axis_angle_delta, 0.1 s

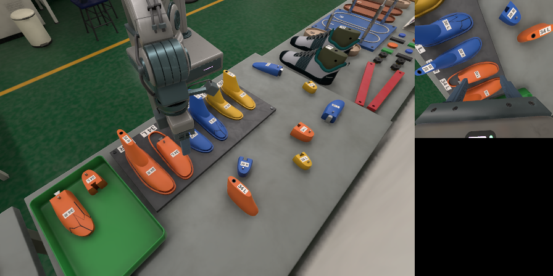R 527 -207 127, 0 -1 -100, 99 -17 0, 73. Base. Camera 830 -324 563, -49 33 -81, 57 82 -1

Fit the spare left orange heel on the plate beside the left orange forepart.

position: 1.8 5.4 -0.8; rotation: 0.03 -0.01 1.00 15.0
base: 0.0 0.0 0.0
